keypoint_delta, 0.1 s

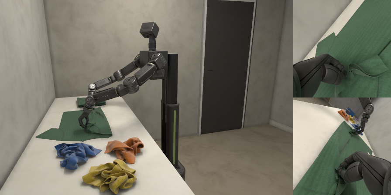R -502 541 1801, 0 100 0, 11 0 -99, 0, tips 13 43 100, 18 51 106, 2 50 106, -11 43 102, -23 45 92. L -438 538 1357, 24 97 2, 97 -24 8, 0, tips 17 -42 101, 18 -53 106, 4 -45 104, -10 -43 102, -24 -44 92. Base. Camera 1372, 0 24 97, 100 2 0

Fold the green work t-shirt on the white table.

R500500500t506526482i498475488m501487494r500500499l500500500 L501499501t502472480i498528487m500508495r500499500l500499500 B500500500
